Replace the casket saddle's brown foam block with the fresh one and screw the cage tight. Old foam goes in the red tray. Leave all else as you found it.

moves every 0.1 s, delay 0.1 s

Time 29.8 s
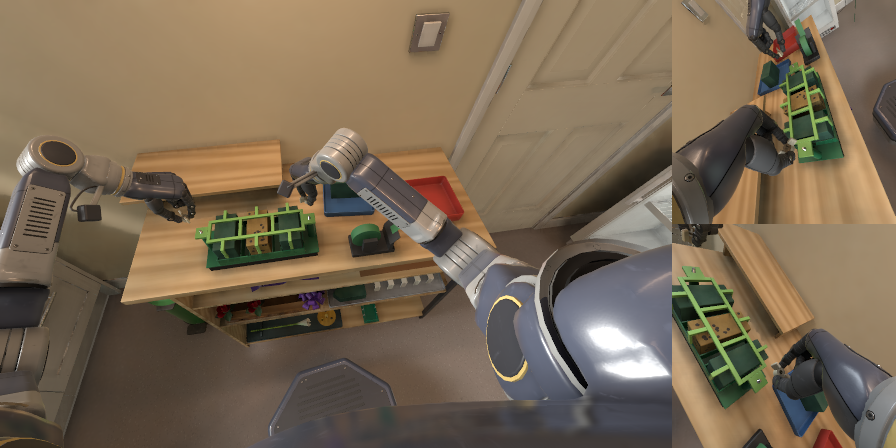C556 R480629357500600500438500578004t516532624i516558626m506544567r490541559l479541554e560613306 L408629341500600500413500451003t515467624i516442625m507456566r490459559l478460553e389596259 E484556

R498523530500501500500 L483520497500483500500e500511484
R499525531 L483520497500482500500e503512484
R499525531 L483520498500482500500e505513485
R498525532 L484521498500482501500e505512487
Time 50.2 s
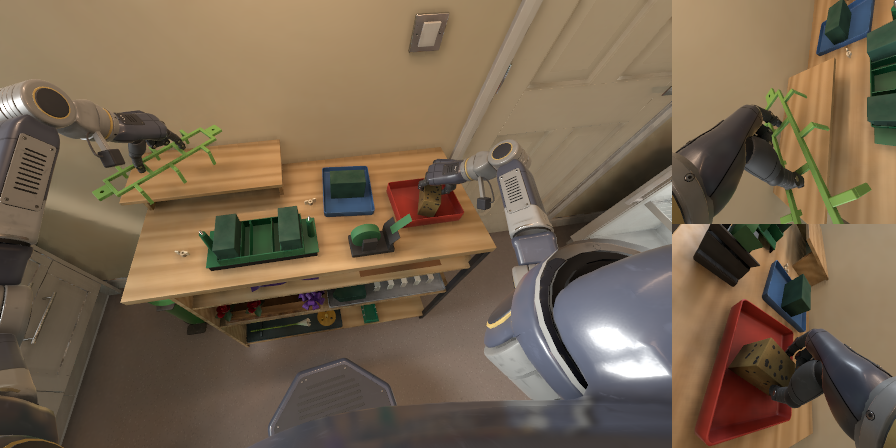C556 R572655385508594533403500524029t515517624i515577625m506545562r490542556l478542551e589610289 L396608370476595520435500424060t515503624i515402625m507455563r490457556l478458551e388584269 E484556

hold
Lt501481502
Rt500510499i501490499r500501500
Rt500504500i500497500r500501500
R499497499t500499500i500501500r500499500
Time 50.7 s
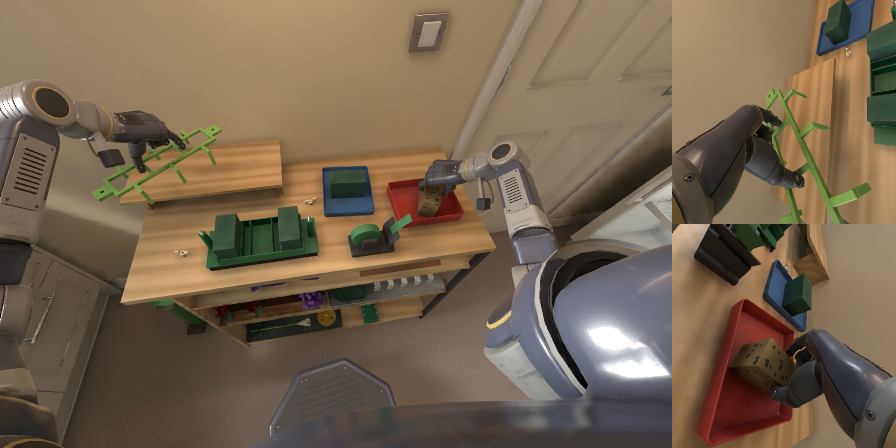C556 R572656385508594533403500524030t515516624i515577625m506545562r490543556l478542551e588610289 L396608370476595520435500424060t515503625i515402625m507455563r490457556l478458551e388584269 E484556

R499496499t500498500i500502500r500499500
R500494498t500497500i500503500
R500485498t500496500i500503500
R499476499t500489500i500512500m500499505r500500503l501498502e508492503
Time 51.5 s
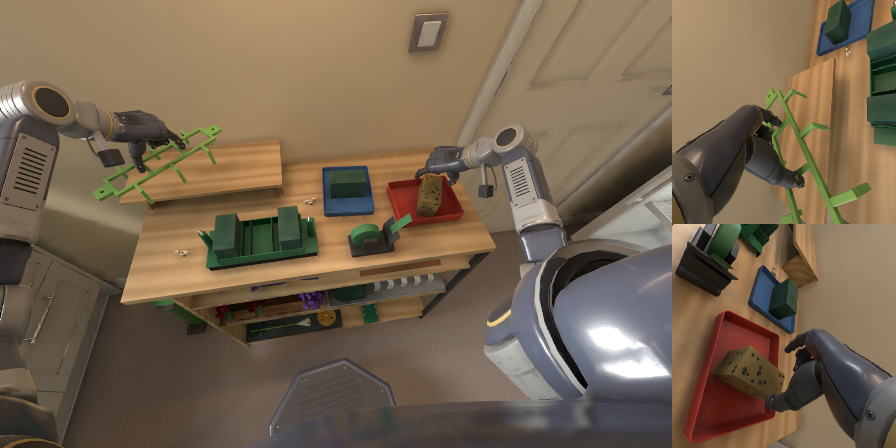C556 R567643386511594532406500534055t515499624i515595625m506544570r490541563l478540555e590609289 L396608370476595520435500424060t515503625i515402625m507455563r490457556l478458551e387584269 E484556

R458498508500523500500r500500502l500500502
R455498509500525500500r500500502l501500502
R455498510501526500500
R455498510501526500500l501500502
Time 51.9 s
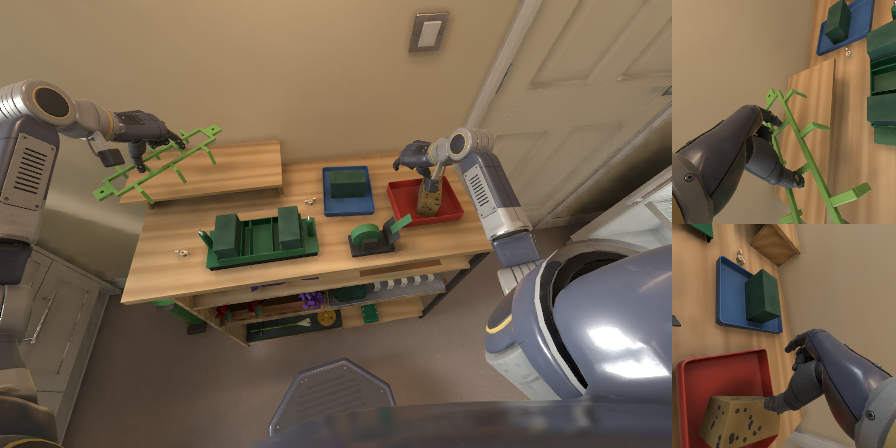C556 R551643390521594526421500562056t515499624i515595625m506544574r490541565l479539557e585612290 L396608370476595520435500424060t515503625i515402625m507455563r490457556l478458551e388584269 E484556

R455498510501526500500
R455498510500526500500l500500502
R455499510500527500500l500500501
R456499510501527500500e465487533
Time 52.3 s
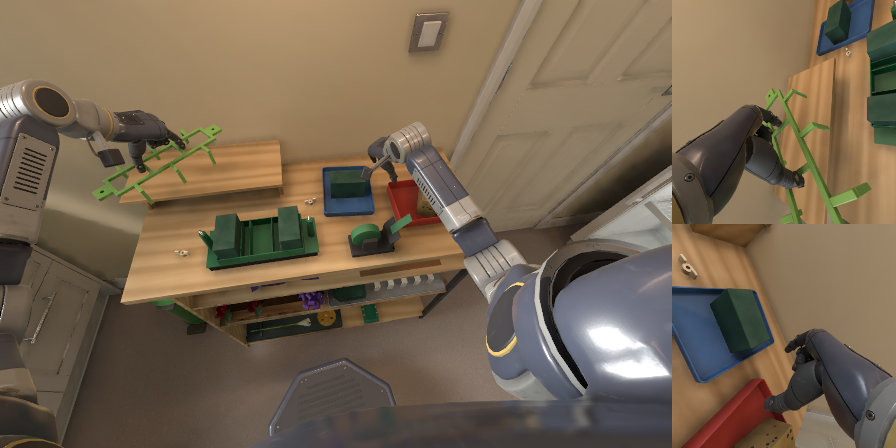C556 R531642395530594516451500587056t515499624i515595625m506544574r490541566l479539559e573613299 L396608370476595520435500424060t515503625i515402625m507455563r490457556l478458551e388584269 E484556

R459499510501525500500
R462498509500523500500
R468499507500519500500
R476501505501515500500
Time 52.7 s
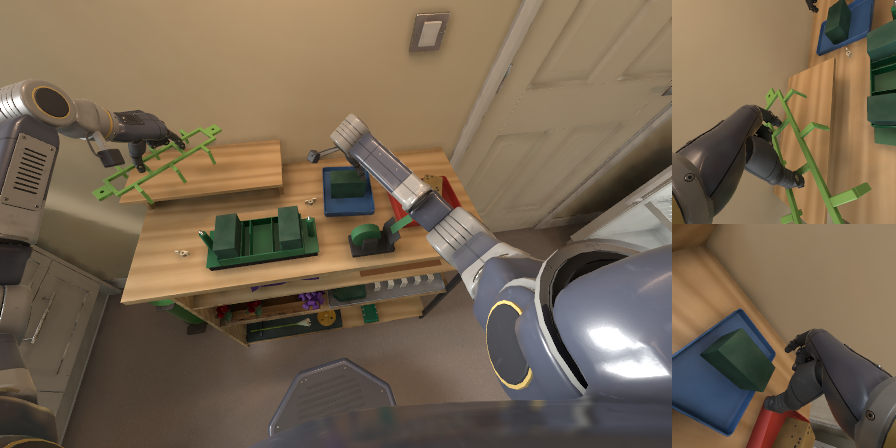C556 R514642399534594505486500599056t515499624i515595625m506544574r490541566l479539560e557607313 L396608370476595520435500424060t515503625i515402625m507455563r490457556l478458551e388584269 E484556

R488506502501508500500
R496510500
R500508499
hold
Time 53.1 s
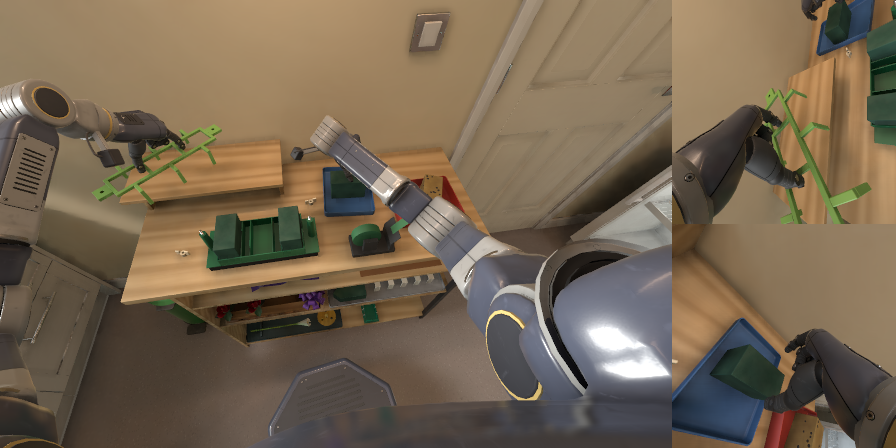C556 R509645400535594502497500600056t515499624i515595625m506544574r490541566l479539560e548603316 L396608370476595520435500424060t515503625i515402625m507455563r490457556l478458551e388584269 E484556

hold
hold
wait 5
R502500499
hold
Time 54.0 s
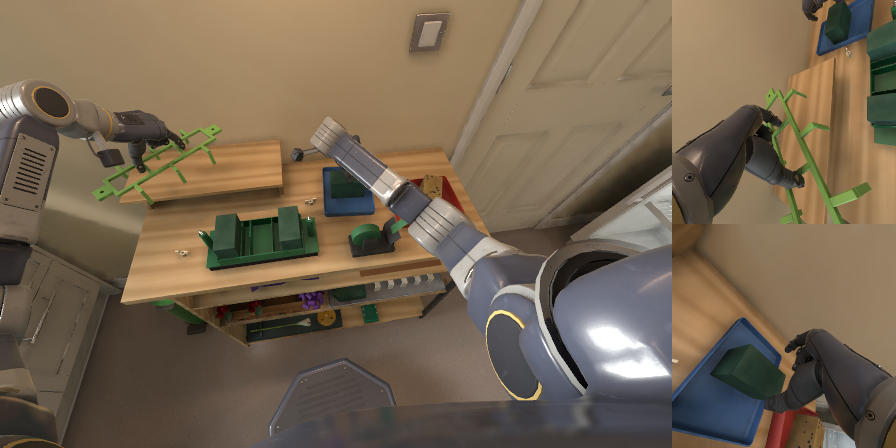C556 R509645400535594502496499600056t515499624i515595625m506544574r490541566l479539560e548604316 L396608370476595520435500424060t515503625i515402625m507455563r490457556l478458551e388584269 E484556

hold
hold
R500505495500499501500t500505500i500495500
R499511491500498501500
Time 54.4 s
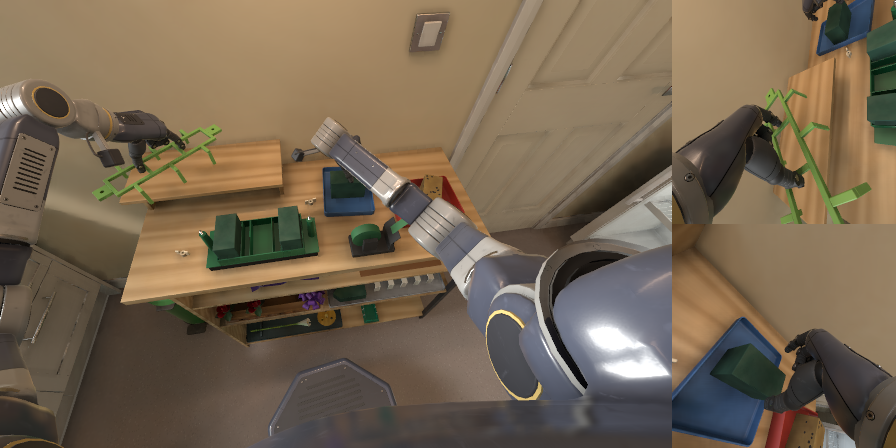C556 R509646400535594502496499600056t515499624i515595625m506544574r490541566l479539560e548604316 L396608370476595520435500424060t515503625i515402625m507455563r490457556l478458551e388584269 E484556

R499515493t500505500i500495500
R499517496t500505500i500495500
R500515498t500505500i500495500
R501512499t500505500i500495500
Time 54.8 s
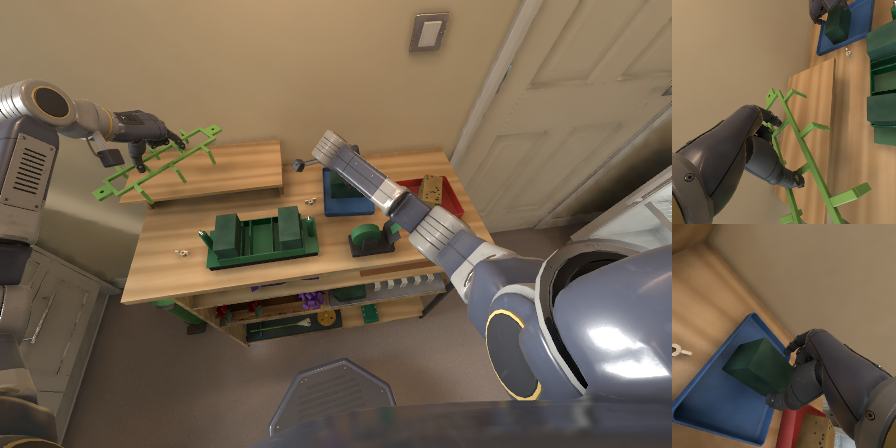C556 R508654398534594502495500600044t515506624i515586625m506544574r490541566l479539560e548607313 L396608370476595520435500424060t515503625i515402625m507455563r490457556l478458551e388584269 E484556

R501507499t500504500i500495500
Rt500504500i500495500
R501499499500500500500t500504500i500495500
Rt500504500i500495500
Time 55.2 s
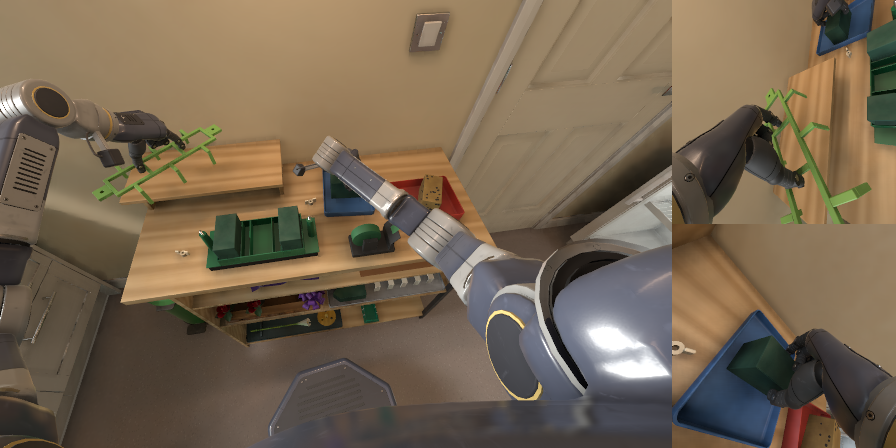C556 R508656398534594502494500600037t515511624i515581625m506544574r490541566l479539560e548608313 L396608370476595520435500424060t515503625i515402625m507455563r490457556l478458551e388584269 E484556

Rt500504500i500501500
Rt500499500i500501500
Rt500505500i500493500
Rt501512499i501486499m500500497r500500497l500500498
Rt501517498i502481497l501500497
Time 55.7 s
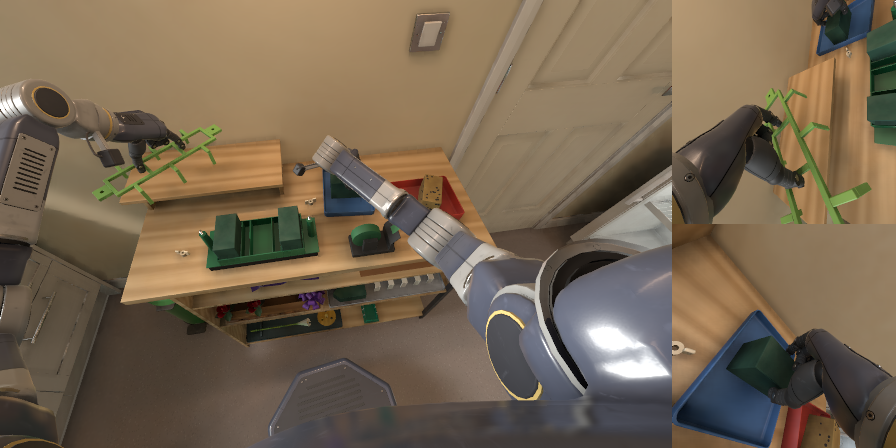C556 R508655398534594502494500600034t515513624i515580626m506544574r490541566l479539559e548607313 L396608370476595520435500424060t515503625i515402625m507455563r490457556l478458551e388584269 E484556

Rm500500497r500500497
Rt501518497i502481496m500500497r500500497l501501497
R500495498t501518497m500500497
R500490498i501482497m500500497r500500497l500500498
R501484499m500500497r500501497l500500498
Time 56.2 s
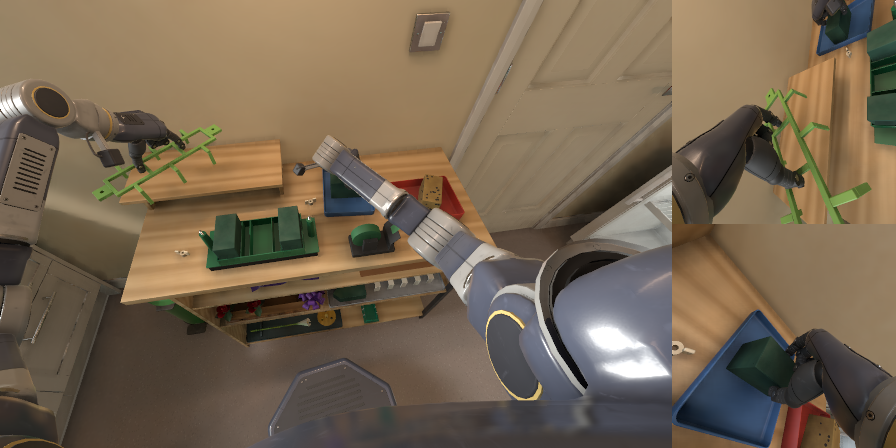C556 R508655397534594502494500600031t515515624i515577625m506544569r490540561l479540555e548607313 L396608370476595520435500424060t515503625i515402625m507455563r490457556l478458551e388584268 E484556

R501480500
R500474499m500500497r500501497l500501498
R500470499e502489509
R499467498
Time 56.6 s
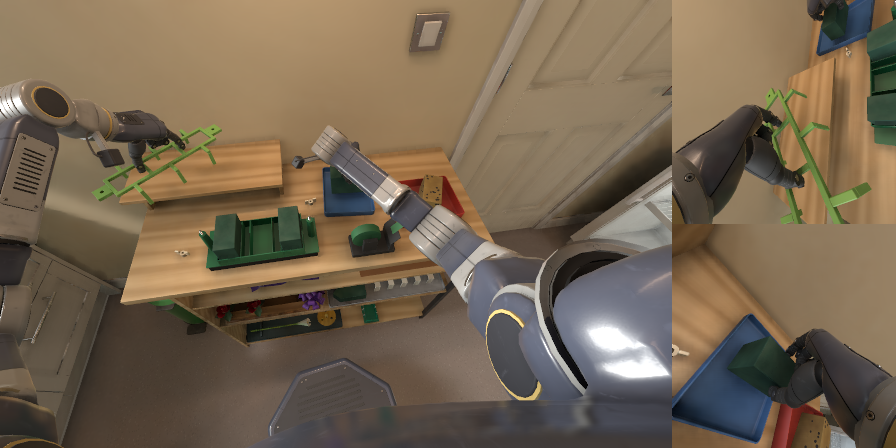C556 R508648397534594502495500600031t515515624i515577625m506544566r490541558l479540553e548606314 L396608370476595520435500424060t515503625i515402625m507455563r490457556l478458551e388584268 E484556

R498468496499499500500m500501498r500501499l500501499
R493473492499494500500
R487479488499488499500
R478484481497482499500
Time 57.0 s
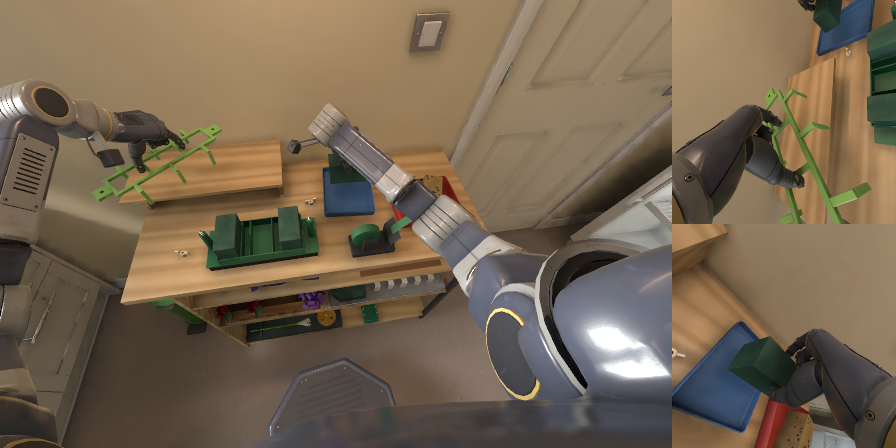C556 R506635396534594503490500600031t516515624i514577625m506545563r490542556l478541551e550603317 L396608370476595520435500424060t515503625i515402625m507455563r490457556l478458551e388584268 E484556

R470487474496478499500
R466488471497475499500
R466488471497474499500e498498502
R467488471496475499500e497495504
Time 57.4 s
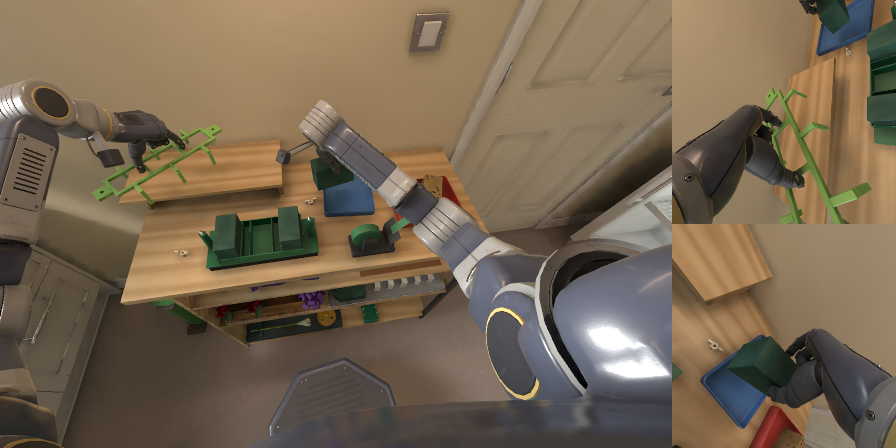C556 R492629385533594511455506589031t516515624i514577625m506545563r490542556l478541551e550604316 L396608370476595520435500424060t515503625i515402625m507455563r490457556l478458551e388584268 E484556

R467488472496475499500t499517497r499501499e494494505
R466488472496474499500
R466487471496474499500
R466487471496474499500
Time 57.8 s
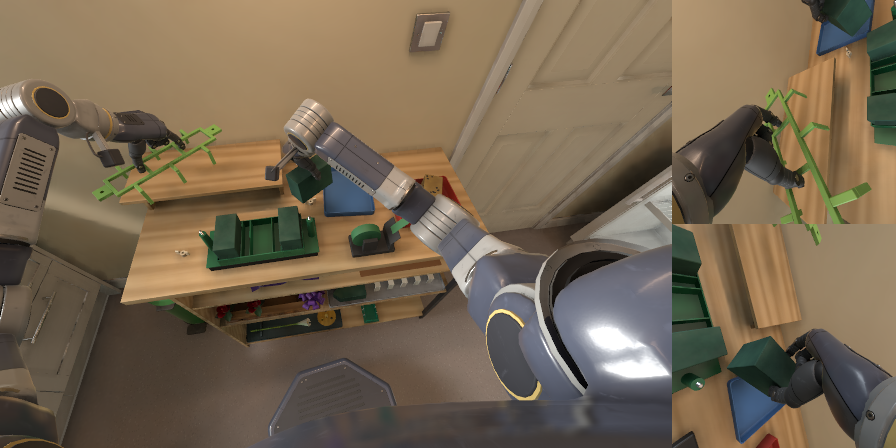C556 R479625374531594517427511568031t515515624i514577625m506545563r490543556l478542551e548602317 L396608370476595520435500424060t515503625i515402625m507455563r490457556l478458551e388584269 E484556

R467488471496475499500
R467488472496475499500
R467488472496474499500
R468488472496475499500
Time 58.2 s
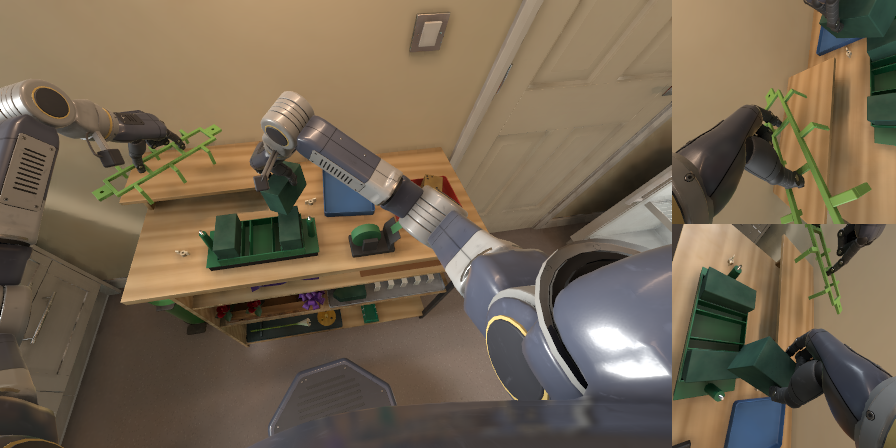C556 R461620361524594523406517529031t515515624i514577625m506545563r490543556l478542551e540597320 L396608370476595520435500424060t515503625i515402625m507455563r490457556l478458551e388584269 E484556

R469488472496476499500e480485506
R472490475496478500500e481486505
R477493480497481500500e483490502
R486499487498487500500e488495500
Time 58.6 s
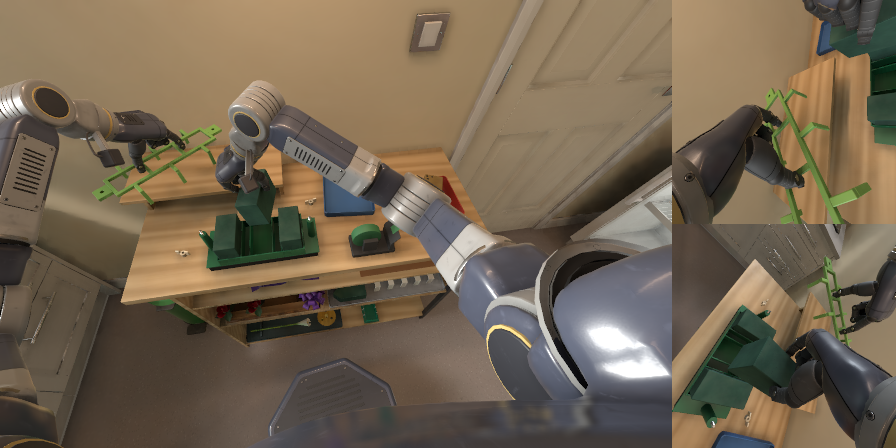C556 R448616350516595525402519493031t515515624i514577625m506545563r490543556l478542551e531592322 L396608370476595520435500424060t515503625i515402625m507455563r490457556l478458551e388584269 E484556

R493506492499493500500e494500498
R498513496e499505497
R500516498
R501516499
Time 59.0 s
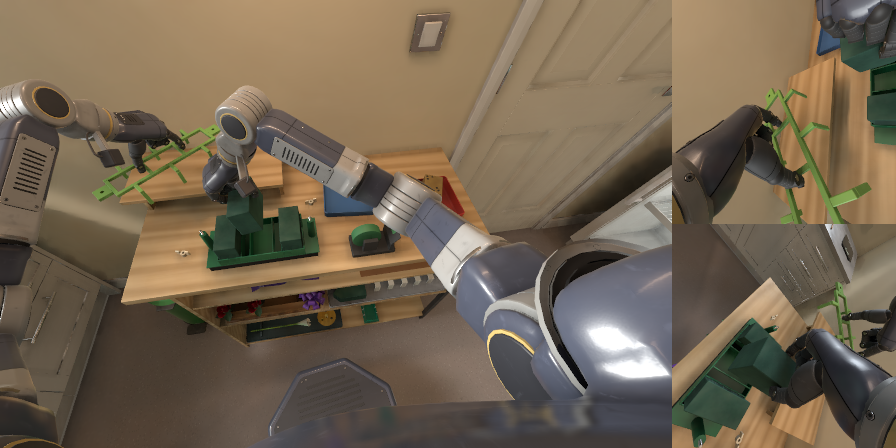C556 R444620347514596526403519483031t515515624i514577625m506545563r490543556l478542551e530594321 L396608370476595520435500424060t515503625i515402625m507455563r490457556l478458551e388584269 E484556

R501515498
R501508498
hold
hold
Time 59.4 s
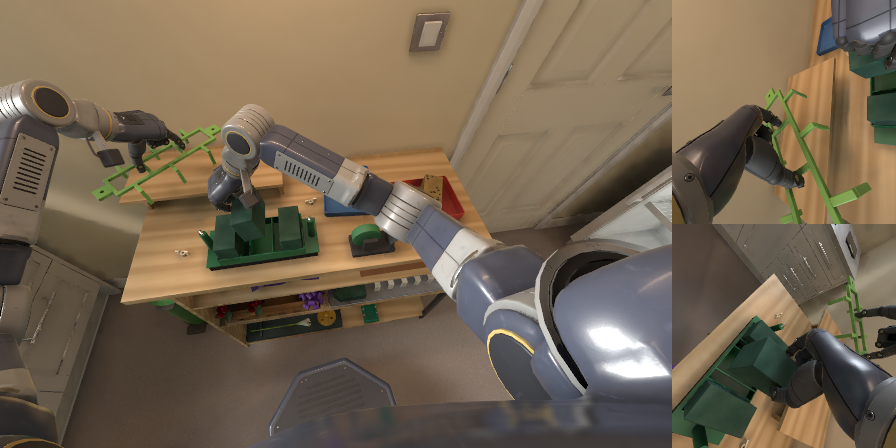C556 R444626347514596525403519484031t515515624i514577625m506545563r490543556l478542551e531596320 L396608370476595520435500424060t515503625i515402625m507455563r490457556l478458551e388584269 E484556

R502498499
hold
hold
hold
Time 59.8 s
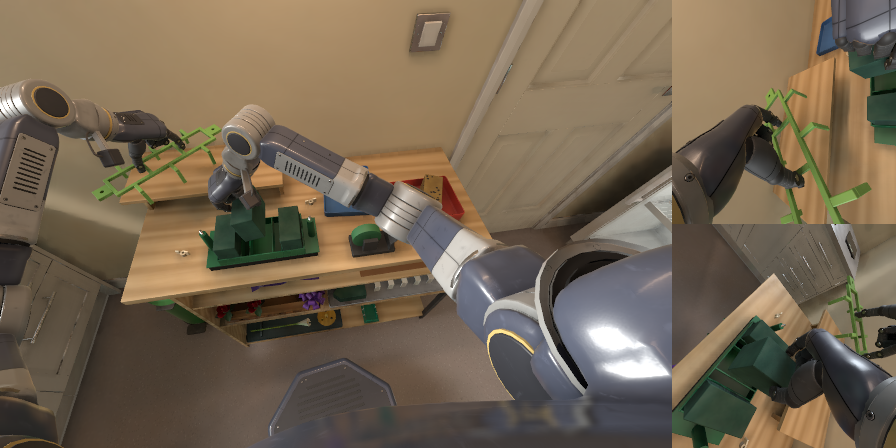C556 R444626347514596525403519484031t515515624i514577625m506545563r490543556l478542551e531596320 L396608370476595520435500424060t515503625i515402625m507455563r490457556l478458551e388584269 E484556

R502509500497500499500
R503521501495500498500
R503526501494501498500
R503524501494501499500
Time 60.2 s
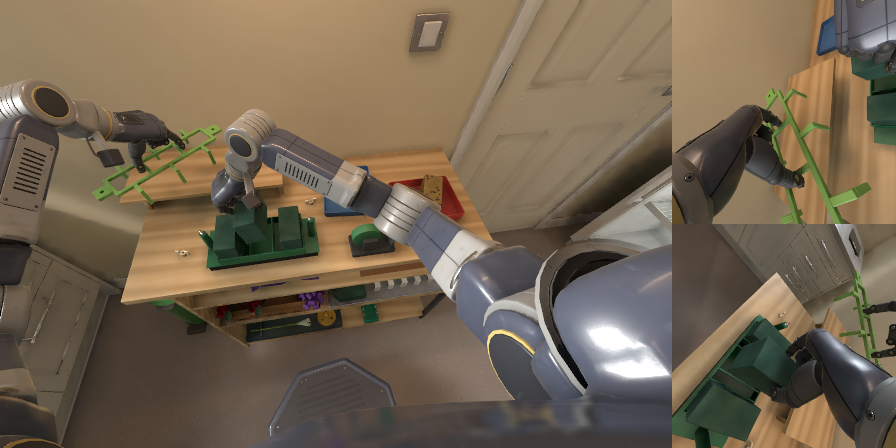C556 R444632347516596521404520483031t514515624i514577625m506545563r490543556l478542551e530598318 L396608370476595520435500424060t515503625i515402625m507455563r490457556l478458551e388584269 E484556

R503517500
R502509499
R502505499
R502504499
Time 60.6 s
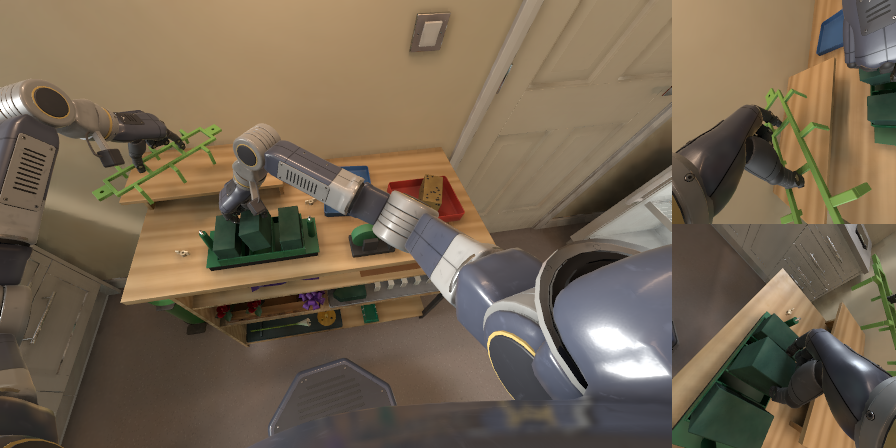C556 R445639348517597516404520483031t514515624i514578625m506545563r490543556l478542551e530599317 L396608370476595520435500424060t515503625i515402625m507455563r490457556l478458551e388584268 E484556

R501502502
R500499504
R500497505
R500498504
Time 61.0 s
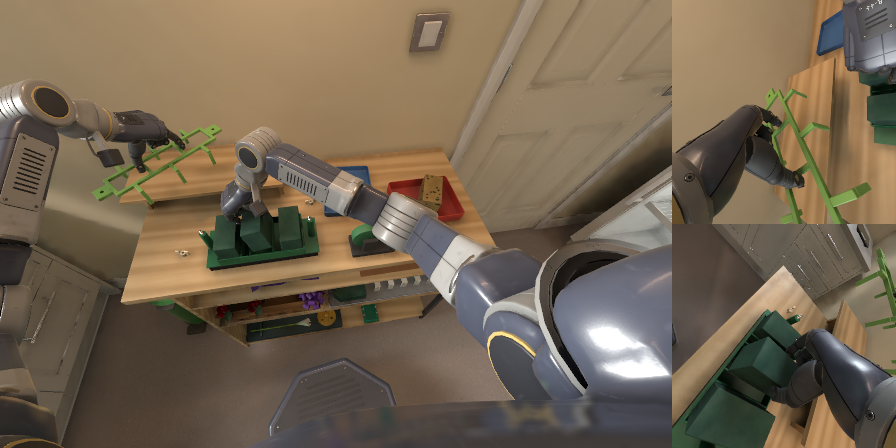C556 R445641349517597516404520483031t514515624i514578625m506545563r490543556l478542551e530600317 L396608370476595520435500424060t515503625i515402625m507455563r490457556l478458551e388584269 E484556

R499498501
R498498499
R497498499
R498498498
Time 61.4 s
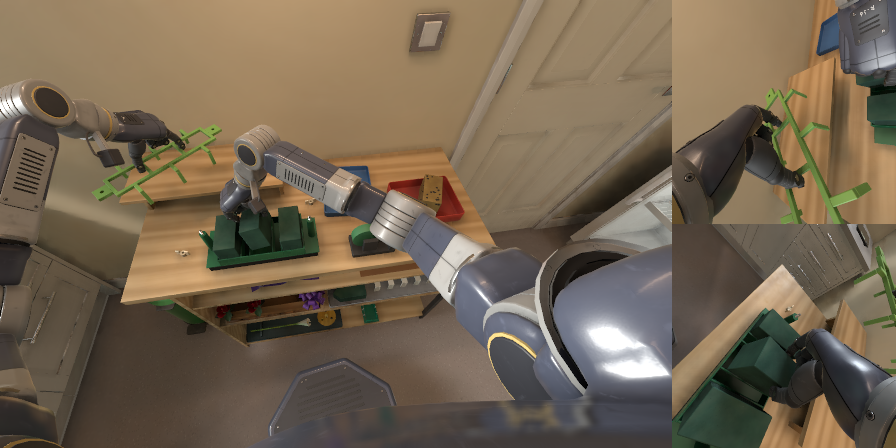C556 R444641350517597516404520483031t514515624i514578625m506545563r490543556l478542551e529599317 L396608370476595520435500424060t515503625i515402625m507455563r490457556l478458551e388584269 E484556

R503502497503500505500
R509506495505500511500
R514507495506500514500
R513506495506500513500e529523483
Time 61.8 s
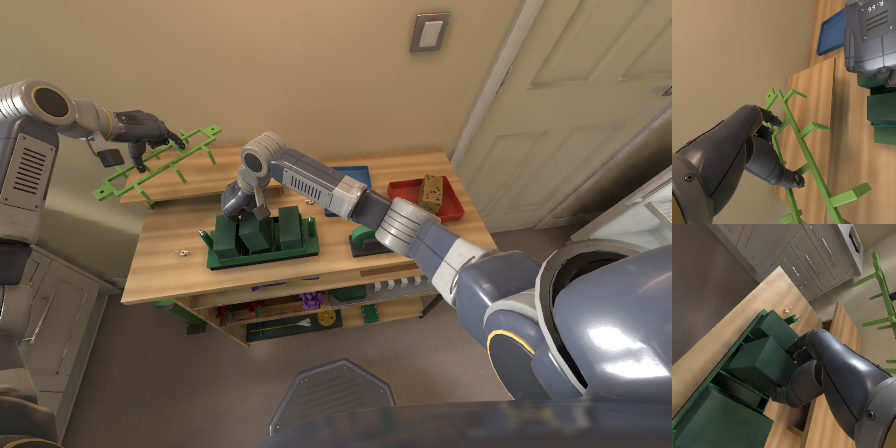C556 R445643349507598521402510483031t514515624i514578625m506545563r490543556l478542551e537607312 L397608370476595520435500424060t515503625i515402625m507455563r490457556l478458551e388584269 E484556

R509507495503500508500
R505508495
R502508496
R502505498
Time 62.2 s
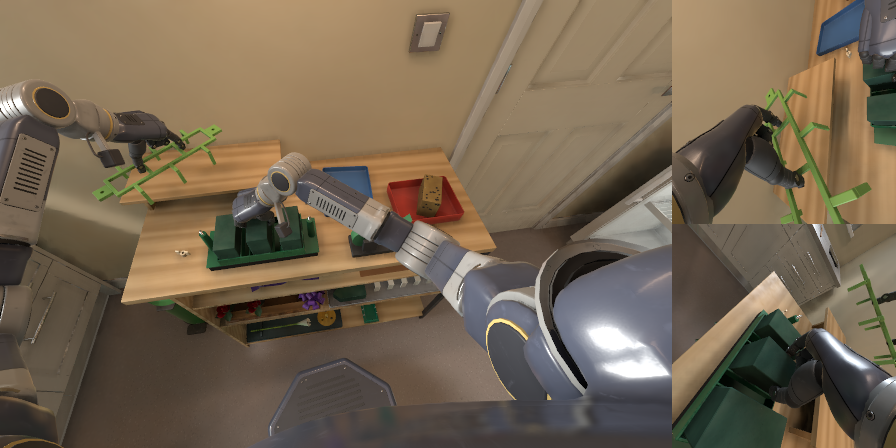C556 R447647348497597525401501484031t514516624i514578625m506545563r490543556l478542551e542612308 L396608370476595520435500424060t515503625i515402625m507455563r490457556l478458551e388584269 E484556

R502504499
R502503499
R502501498
hold
